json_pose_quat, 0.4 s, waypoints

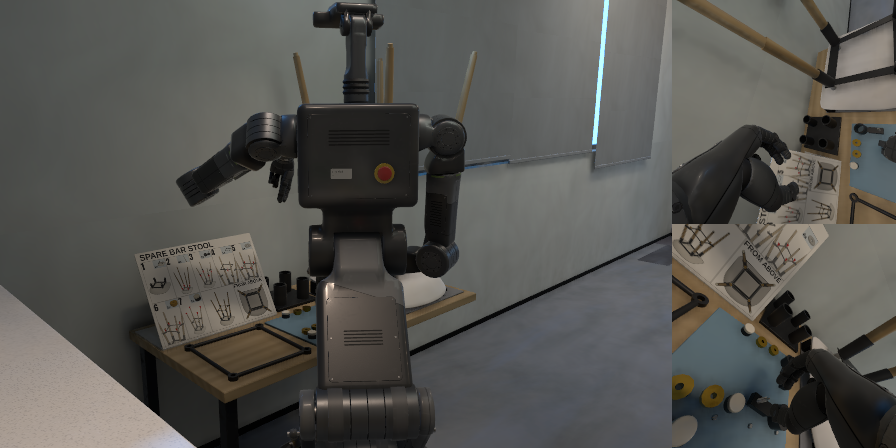R 344 59 638, 16 -15 -98, 87 49 7, 28, tips 15 26 124, 24 68 125, 6 68 125, -10 40 66, -21 39 60. L 385 208 965, -9 23 -97, -99 3 10, 33, tips 15 -23 124, 23 -71 125, 6 -70 125, -10 -40 66, -22 -40 59. Base. Camera -1437 116 1266, 98 -4 -21, -5 -100 0
{"right": {"position": [0.344, 0.059, 0.638], "rotation": [0.106, 0.504, 0.857, -0.022], "gripper": 0.028, "thumb": [0.015, 0.026, 0.124], "index": [0.024, 0.068, 0.125], "middle": [0.006, 0.068, 0.125], "ring": [-0.010, 0.040, 0.066], "little": [-0.021, 0.039, 0.060]}, "left": {"position": [0.385, 0.208, 0.965], "rotation": [0.048, -0.686, 0.716, 0.116], "gripper": 0.033, "thumb": [0.015, -0.023, 0.124], "index": [0.023, -0.071, 0.125], "middle": [0.006, -0.070, 0.125], "ring": [-0.010, -0.040, 0.066], "little": [-0.022, -0.040, 0.059]}, "base": [0.000, 0.000, 0.000]}

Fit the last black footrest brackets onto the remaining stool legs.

{"right": {"position": [0.344, 0.059, 0.608], "thumb": [0.015, 0.025, 0.124], "little": [-0.021, 0.039, 0.059]}, "left": {"thumb": [0.015, -0.022, 0.124], "ring": [-0.010, -0.041, 0.065], "little": [-0.021, -0.039, 0.059]}}
